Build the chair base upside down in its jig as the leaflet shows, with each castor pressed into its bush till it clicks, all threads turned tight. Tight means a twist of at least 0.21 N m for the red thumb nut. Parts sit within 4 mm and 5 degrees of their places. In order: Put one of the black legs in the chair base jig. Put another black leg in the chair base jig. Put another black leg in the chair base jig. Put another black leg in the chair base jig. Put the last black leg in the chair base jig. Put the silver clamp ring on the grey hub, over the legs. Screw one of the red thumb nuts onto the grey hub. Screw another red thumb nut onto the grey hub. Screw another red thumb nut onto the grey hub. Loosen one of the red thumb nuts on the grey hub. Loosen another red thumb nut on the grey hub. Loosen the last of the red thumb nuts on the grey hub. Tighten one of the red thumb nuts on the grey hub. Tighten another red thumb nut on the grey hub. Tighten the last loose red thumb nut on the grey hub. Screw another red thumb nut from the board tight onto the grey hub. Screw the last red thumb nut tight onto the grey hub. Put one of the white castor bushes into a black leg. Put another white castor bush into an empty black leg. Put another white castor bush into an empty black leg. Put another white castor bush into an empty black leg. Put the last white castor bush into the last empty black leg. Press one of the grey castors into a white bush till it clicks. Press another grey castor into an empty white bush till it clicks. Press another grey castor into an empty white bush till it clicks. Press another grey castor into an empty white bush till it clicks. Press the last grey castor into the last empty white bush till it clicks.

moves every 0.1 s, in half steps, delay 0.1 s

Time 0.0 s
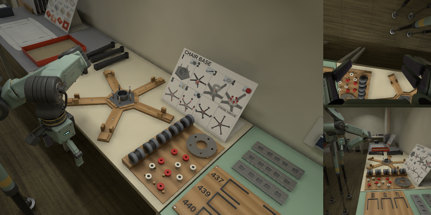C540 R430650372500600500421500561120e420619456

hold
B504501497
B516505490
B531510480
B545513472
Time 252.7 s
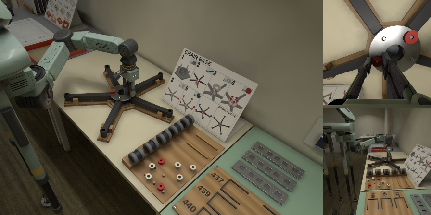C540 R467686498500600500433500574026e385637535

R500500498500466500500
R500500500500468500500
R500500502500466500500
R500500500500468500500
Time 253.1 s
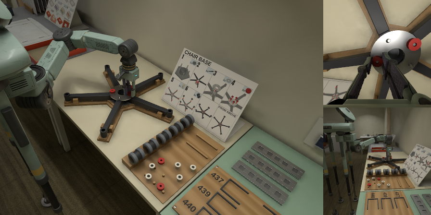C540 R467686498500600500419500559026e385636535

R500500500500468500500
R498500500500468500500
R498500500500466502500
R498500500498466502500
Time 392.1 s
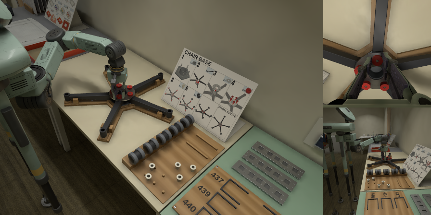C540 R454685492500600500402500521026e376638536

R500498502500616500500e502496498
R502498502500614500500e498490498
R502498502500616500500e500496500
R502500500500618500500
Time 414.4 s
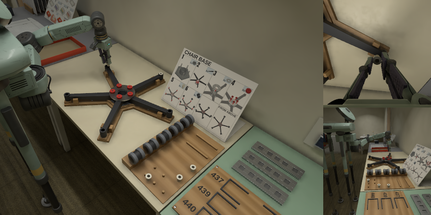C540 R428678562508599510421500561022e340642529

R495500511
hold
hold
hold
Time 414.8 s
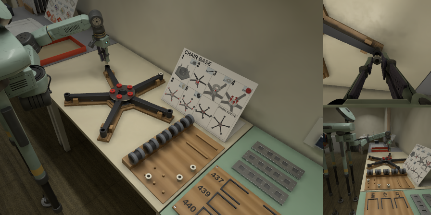C540 R425678566508599511421500561022e339642529

hold
hold
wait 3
R500506500
R500512500
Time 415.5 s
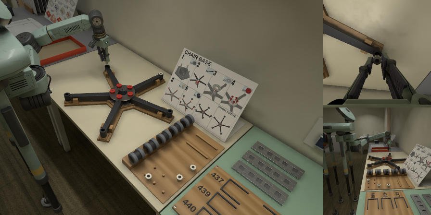C540 R426678566508599511421500561022e339642529

R500520500
R500524500
R500522500
R500514500
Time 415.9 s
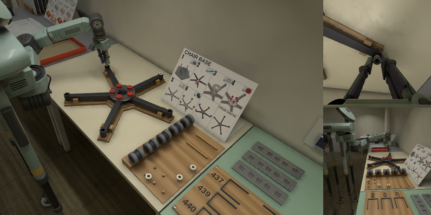C540 R425682566508599511421500561022e339644529

R500508500
hold
R500500500
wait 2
R502502502494500505500
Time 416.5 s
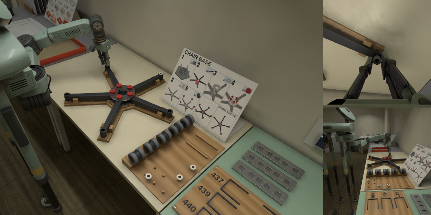C540 R425683566508599511421500561022e338645529

R502504504489500509500
R504508504485500512500e531486510
R502510504487500510500e529482509
R502514502493500505500e514482502
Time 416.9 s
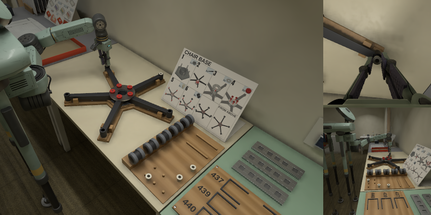C540 R426684567504600506421500561022e343643531

R500514500e504486500
R500510500e498492498
R500504500500500500500
hold
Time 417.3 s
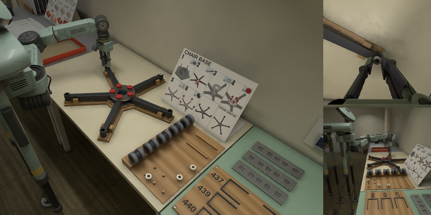C540 R426687567501600501421500561022e344641531

hold
R500500500500500500511
hold
hold
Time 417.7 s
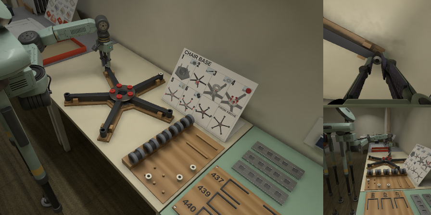C540 R426687567501600501421500561023e344641531

hold
hold
hold
R500488500
R502476496
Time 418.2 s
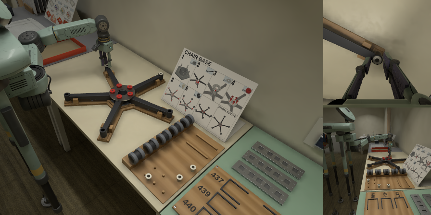C540 R426687567501600501421500561033e344641531

R512458483
R524452465
R543462437
R556482411
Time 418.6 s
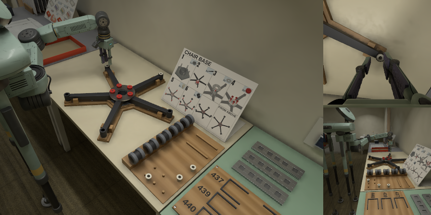C540 R429680564501600501421500561033e346637531

R567496398
R570500391
R574500387
R572500389
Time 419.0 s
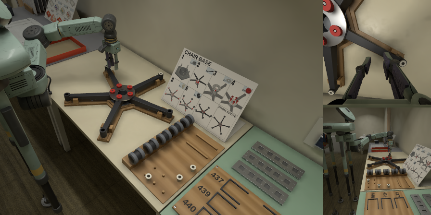C540 R441677544500600502421499561033e353633532

R574500389
R572500391
R572500389
R572500387498500500500
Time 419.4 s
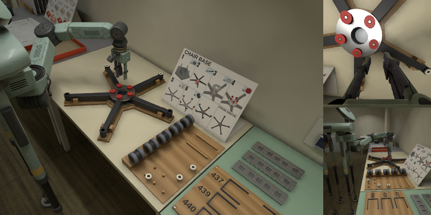C540 R456677521500600502421499561033e368630534

R570502391e593476487
R574500389
R574500389
R572500391
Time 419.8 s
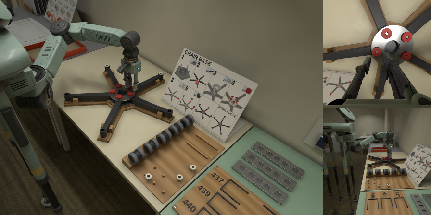C540 R469677501500600501421499561033e388625531

R572500389
R572498389
R572500389e614520455
R572500389e611526449
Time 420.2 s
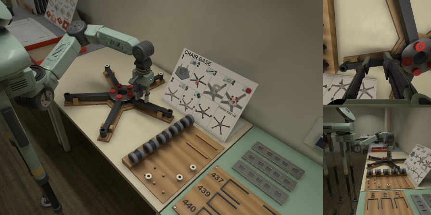C540 R484677478499600501421499561033e410622523

R574502389
R574500389
R572500391
R572500391
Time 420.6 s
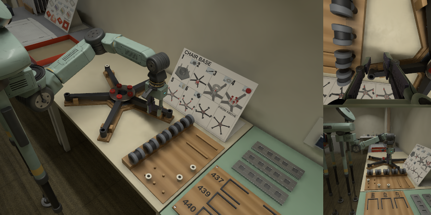C540 R501677452499600501421499561033e433625510

R572500391
R574500389
R574500389
R572500391
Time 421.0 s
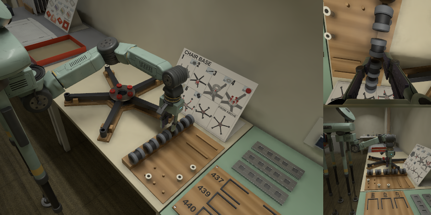C540 R516677429499600501421499561033e450626489

R574502391
R572510393
R564532406e527524370
R555550419e515530386
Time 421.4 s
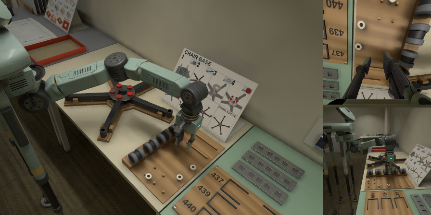C540 R530678407499600501421498561033e461630462

R538548449
R523534475
R511516495
R504506500498500498500
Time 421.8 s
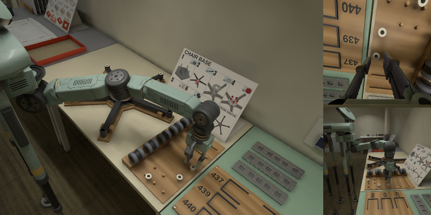C540 R538687395499600501421499561033e463636443

hold
hold
hold
R500506502
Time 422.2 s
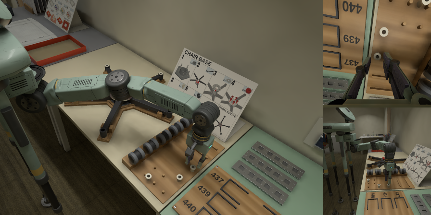C540 R538688394500600500421500561033e463636444

R500514502
R500528502
R502534502
R500532502
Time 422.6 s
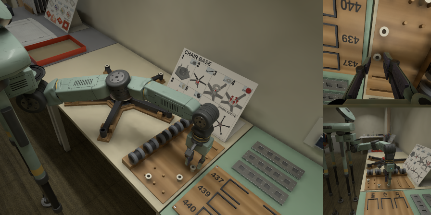C540 R539690395500600500421500561033e464637445

R500520500
hold
hold
R500500500500500500487
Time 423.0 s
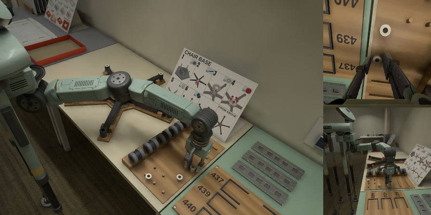C540 R539695395500600500421500561033e464639446

hold
hold
hold
hold
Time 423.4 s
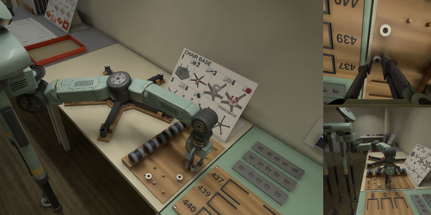C540 R539695395500600500421500561022e464639446

hold
R500492500
R498480502
R496452515
R490426535502500498500
